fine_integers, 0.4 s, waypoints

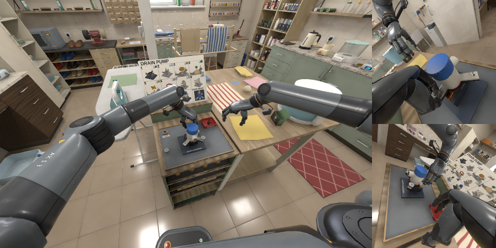R 571 -308 165, 1 1 -100, 55 84 1, 70, tips 16 3 124, 27 90 125, 6 90 125, -13 40 67. L 614 -80 100, 0 0 -100, 22 98 0, 14, tips 18 -30 123, 25 -62 125, 6 -60 124, -14 -43 56. Base. Head -6 46. Camera 131 -10 619, 70 -8 -71, -11 -99 0
57080,-30775,16491,8921,30083,142,6991,1642,345,12357,2750,8980,12454,560,8992,12452,-1311,4028,6664,61418,-8012,10034,-3408,-31214,-47,1445,1787,-3016,12288,2486,-6205,12478,560,-6016,12417,-1356,-4275,5603,0,0,0,-1112,7944

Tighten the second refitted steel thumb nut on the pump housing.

57050,-30746,16522,8920,30078,137,6970,1654,354,12360,2799,8994,12455,560,9010,12454,-1317,4028,6675,61377,-7891,10055,-3505,-31205,-63,2103,1833,-2731,12314,2505,-6613,12504,560,-6413,12463,-1340,-4232,5640,-5,0,-5,-1131,7935
